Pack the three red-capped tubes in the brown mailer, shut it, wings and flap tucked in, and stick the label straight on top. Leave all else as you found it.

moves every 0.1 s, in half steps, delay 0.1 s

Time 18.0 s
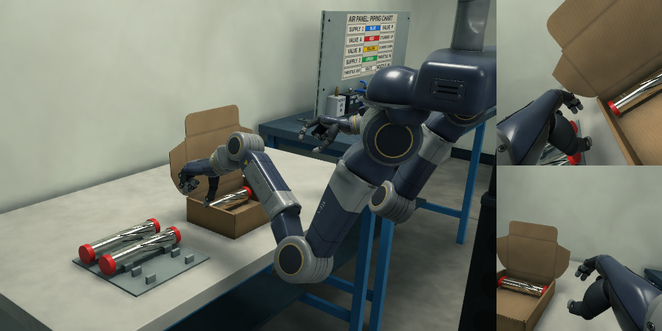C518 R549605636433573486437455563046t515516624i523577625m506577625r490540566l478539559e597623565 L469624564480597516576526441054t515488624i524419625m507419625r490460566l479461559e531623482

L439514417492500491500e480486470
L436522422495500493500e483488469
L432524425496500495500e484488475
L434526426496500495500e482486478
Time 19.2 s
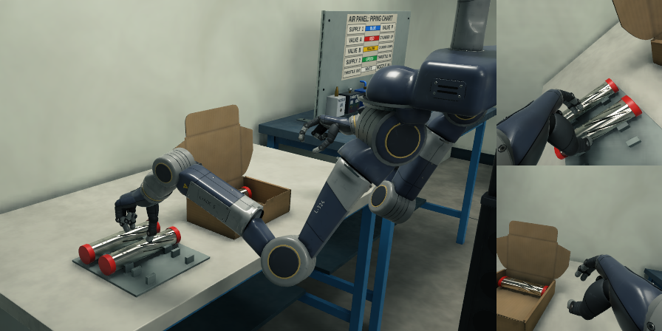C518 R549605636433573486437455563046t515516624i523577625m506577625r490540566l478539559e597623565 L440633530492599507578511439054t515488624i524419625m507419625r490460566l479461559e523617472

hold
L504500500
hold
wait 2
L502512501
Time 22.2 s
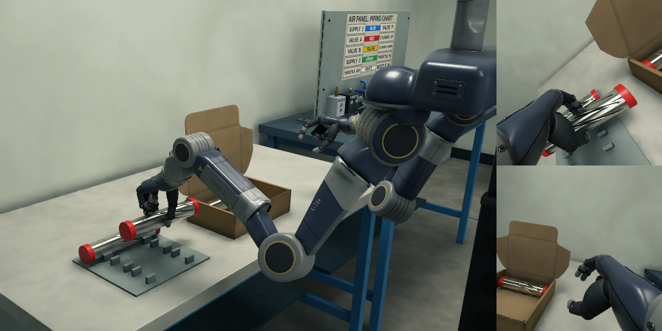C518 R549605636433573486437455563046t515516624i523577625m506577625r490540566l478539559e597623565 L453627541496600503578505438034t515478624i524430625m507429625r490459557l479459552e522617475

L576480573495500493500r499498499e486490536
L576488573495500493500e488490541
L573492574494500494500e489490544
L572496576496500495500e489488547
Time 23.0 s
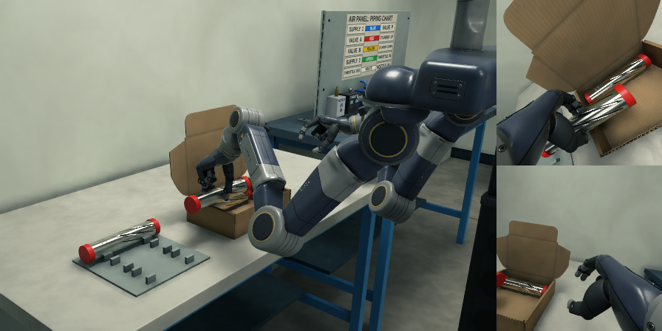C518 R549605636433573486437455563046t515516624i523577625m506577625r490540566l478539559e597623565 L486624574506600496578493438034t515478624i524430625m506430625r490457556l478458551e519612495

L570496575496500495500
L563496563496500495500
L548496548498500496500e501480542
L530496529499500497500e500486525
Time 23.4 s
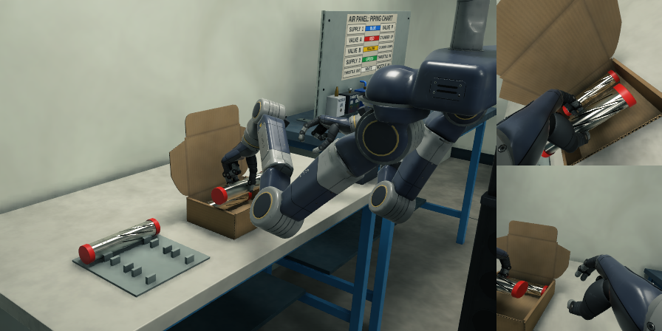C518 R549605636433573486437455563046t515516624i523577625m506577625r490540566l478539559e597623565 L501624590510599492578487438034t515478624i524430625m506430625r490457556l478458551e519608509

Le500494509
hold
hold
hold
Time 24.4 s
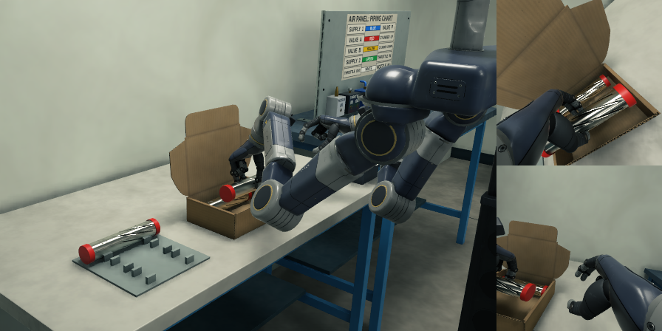C518 R549605636433573486437455563046t515516624i523577625m506577625r490540566l478539559e597623565 L505625594511599491577486438034t515478624i524430625m506430625r490457556l478458551e520606512

L502556497
L501556498500498500500
L501548498
L503538499
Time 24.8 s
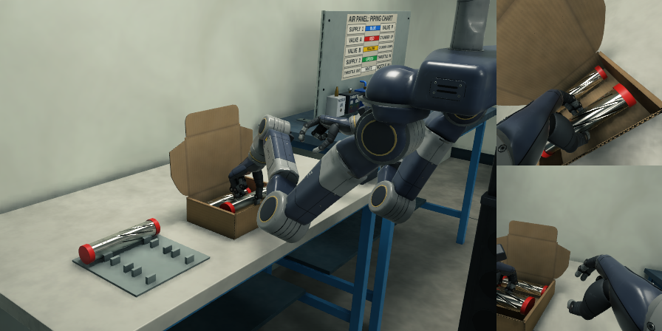C518 R549605636433573486437455563046t515516624i523577625m506577625r490540566l478539559e597623565 L505638593511599491578485439034t515478624i524430625m506430625r490457556l478458551e523611509

L501528498502500501500
L502522497t502474493i498513497m500513496
L502512497t500491498i499504499m500504499
Lt500501500i500499500m500499500
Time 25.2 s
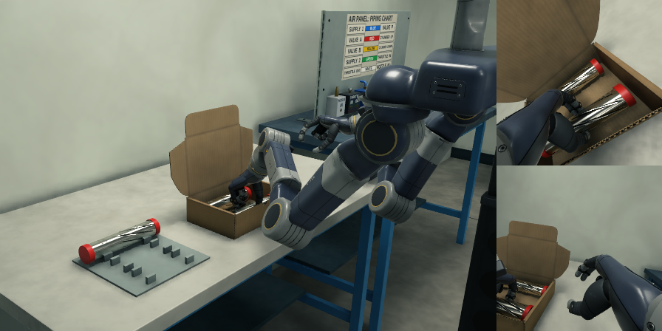C518 R549605636433573486437455563046t515516624i523577625m506577625r490540566l478539559e597623565 L505645593511599491578486439034t515479624i524429625m506429625r490457556l478458551e526614506

Lt500502500i500498500m500498500
Lt500503500i500497500m500497500
hold
hold
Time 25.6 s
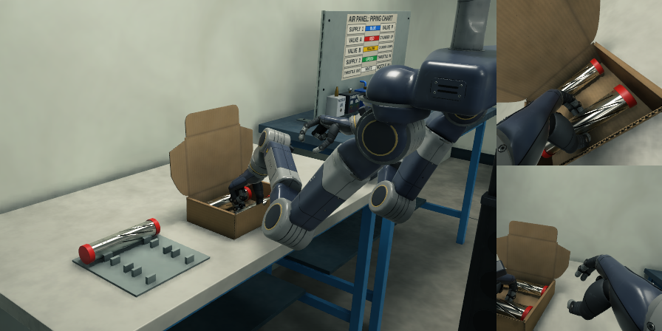C518 R550605636433573486437454563046t515516624i523577625m506577625r490540566l478539559e597623565 L505645593511599492578486439041t515482624i524427625m506426625r490457556l478458551e526614506

Li500501500
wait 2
L501476498
L501450498e481480512
L501428498i500499500r500501502l500501501e474472517
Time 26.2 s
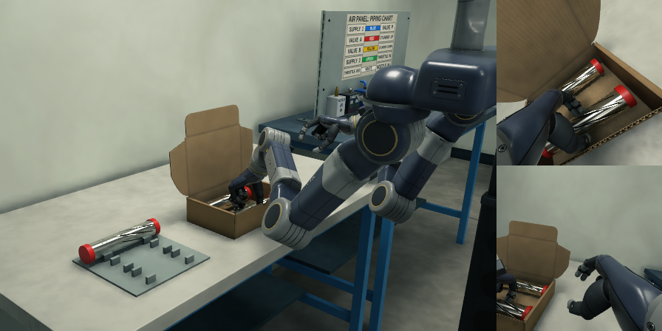C518 R549605636433573486437455563046t515516624i523577625m506577625r490540566l478539559e597623565 L505643593511599492578486439042t515483624i524427625m506426625r490457556l478458551e525614507

L493418492t500504500i500494500m500495500r500502506l501502505
L471434470501500503500t500505500i500492500m500494500r500502504l500501504
L447458447504500505500r500503504l500501503
L434478435506500506500m500497500r500501505l500500502
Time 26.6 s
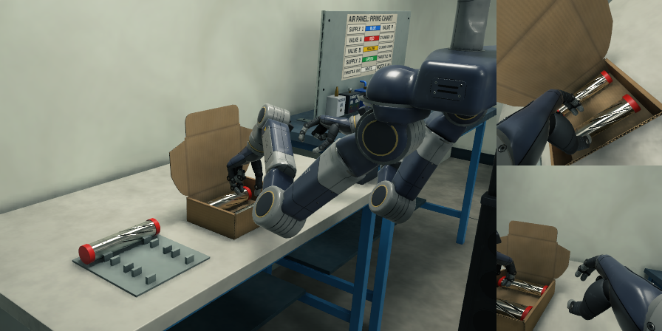C518 R550605636433573485437455563046t515516624i523577625m506577625r490540566l478539559e597623565 L502627590510599492578488439049t515486624i524422625m506422625r490459560l478460555e520609508

L425490430507500508500m500499500
L424496427507500508500l501500502e496516438
L426496428507500508500r500500502
L427494431506500510500r500500501l500500502
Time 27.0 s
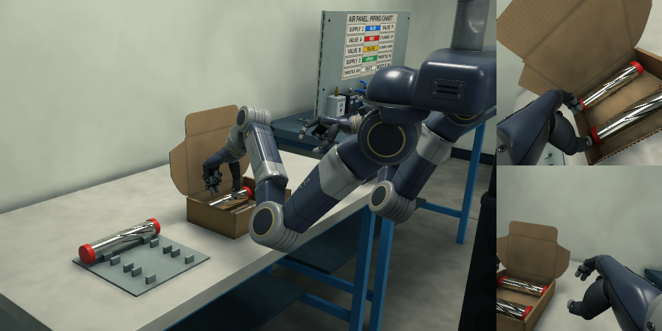C518 R549605636433573486437454563046t515516624i523577625m506577625r490540566l478539559e597623565 L485624576504600497579495439054t515488624i524419625m506419625r490460565l478460557e519612495

L425494430506500510500l500500502
L424498431507500508500
L421502437505500507500
L416510445504500505500e490492469
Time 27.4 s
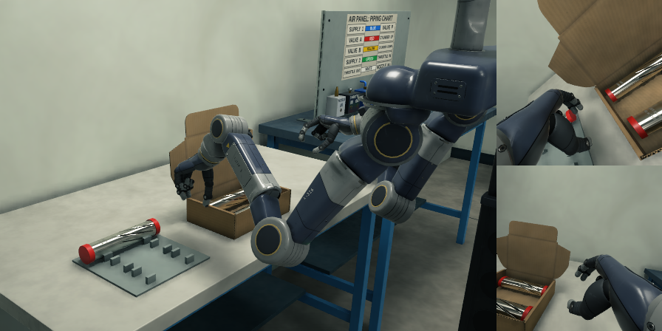C518 R549605636433573486437454563046t515516624i523577625m506577625r490540566l478539559e597623565 L468624560498600502579503438054t515488624i524419625m506419625r490460566l478461559e520615485

L410516451502500504500
L409520457502500504500
L409522462502500504500
L411522463502498504500
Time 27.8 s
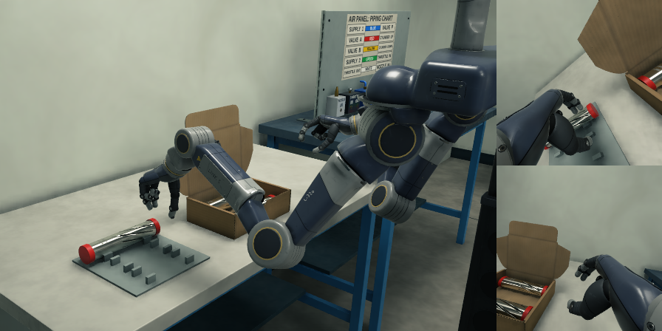C518 R549605636433573486437455563046t515516624i523577625m506577625r490540566l478539559e597623565 L447627549495600505578507438054t515488624i524419625m506419625r490460566l478460559e517613479

L414520465502498504500
L433516473502500504500
L454510480502500504500
L478504490
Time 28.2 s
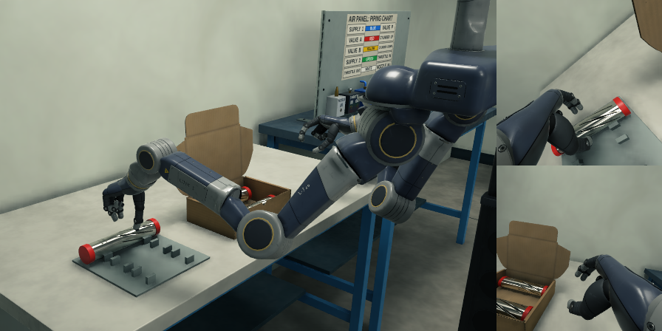C518 R549605636433573486437455563046t515516624i523577625m506577625r490540566l478539559e597623565 L429632542493600506578509439054t515488624i524419625m506419625r490460566l478460559e512608479

hold
hold
hold
hold
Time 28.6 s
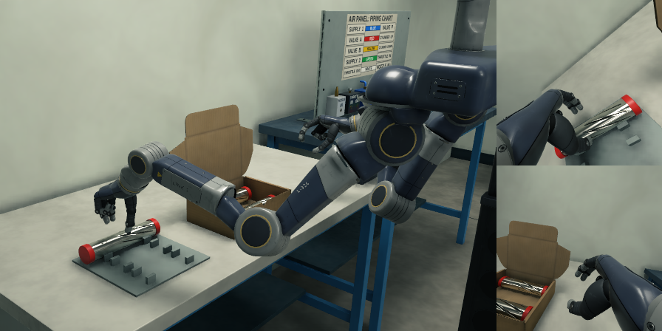C518 R549605636433573486437454563046t515516624i523577625m506577625r490540566l478539559e597623565 L426633541492599507578510439054t515488624i524419625m506419625r490460566l478460559e511607479

hold
L503498502
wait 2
L502498501
hold
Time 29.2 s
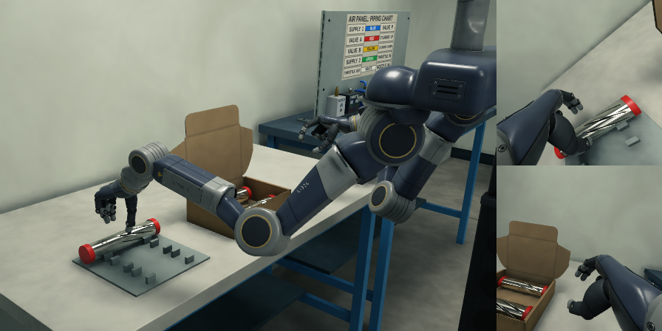C518 R549605636433573486437455563046t515516624i523577625m506577625r490540566l478539559e597623565 L426633541492599507578510439054t515488624i524419625m506419625r490460566l478460559e511607479

L503506499
L503520499
L504530500499500502500
L504536500
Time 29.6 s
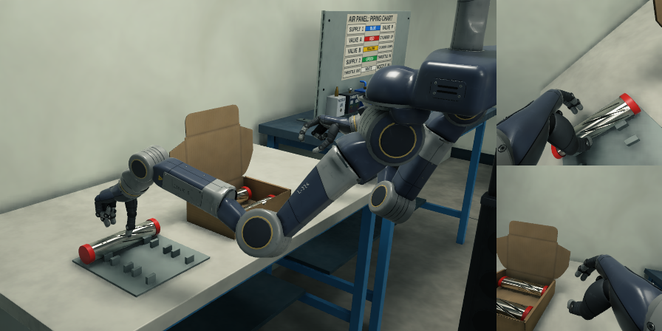C518 R549605636433573486437455563046t515516624i523577625m506577625r490540566l478539559e597623565 L426636541492599507578510439054t515488624i524419625m506419625r490460566l478460559e512607479

L504534500t500495500i500505500m500505500
L504530500
L503520499t500495500i500505500m500505500
Lt500496500i500505500m500505500
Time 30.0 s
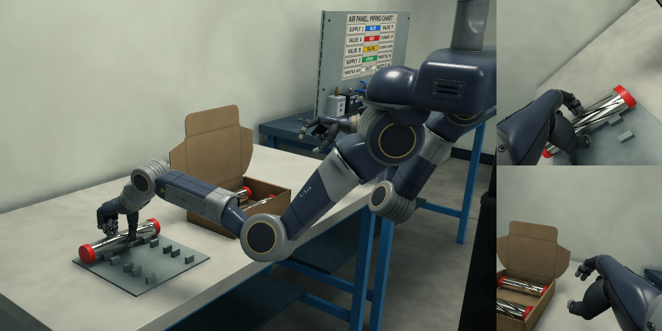C518 R549605636433573486437455563046t515516624i523577625m506577625r490540566l478539559e597623565 L426644541492599506578510439046t515484624i524423625m506423625r490460566l478460559e514610480

Lt500496500i500505500m500505500
Lt500496500i500504500m500505500
Lt500496500i500504500m500505500
Lt501494499i500502500m500503499
Lt502482496i499508498m500509497r500499498l501500498
Lt503470491i498514496m499514494r500500497
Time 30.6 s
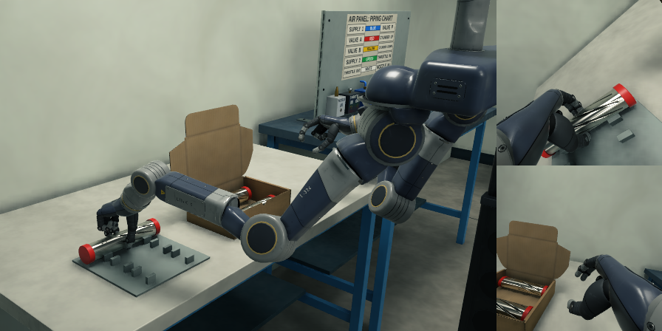C518 R549605636433573486437455563046t515516624i523577625m506577625r490540566l478539559e597623565 L426644541492599506578511439037t515481625i524428625m506429626r490460566l478460559e514610480

Lt503467489i498516495m499516493l501500497
Lt503467489i498517496m499518494r500500497
Lr500500497l501500498
L500494500r500500497l500500498
